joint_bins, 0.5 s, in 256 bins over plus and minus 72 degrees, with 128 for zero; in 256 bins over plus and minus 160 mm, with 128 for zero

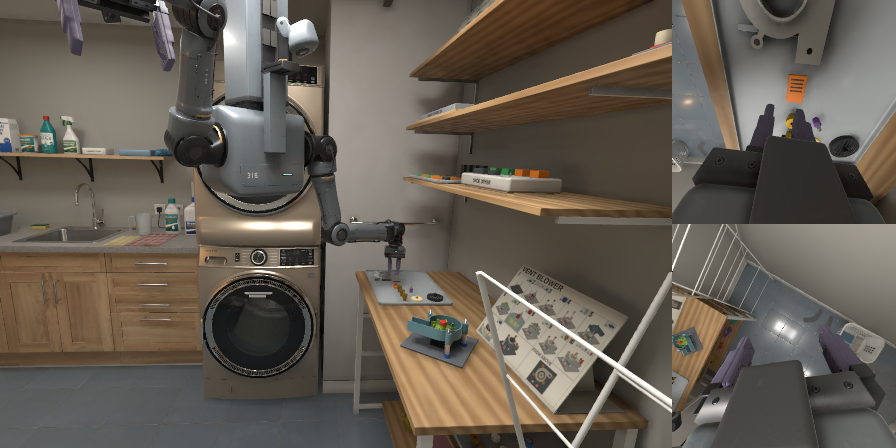R joints 153 -1 114 79 76 41 -165, 508 -500 1645, 43 0 -90, 0 -100 0, 94. L joints 2 8 81 83 12 -92 41, 98 683 979, 1 -1 -100, 72 69 0, 28. Torso joints 777. Base. Camera 1054 -633 1515, -71 68 -19, 69 72 3

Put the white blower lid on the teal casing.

128 128 128 128 128 128 128 255 125 152 152 92 130 141 135 77 128 128 128 128
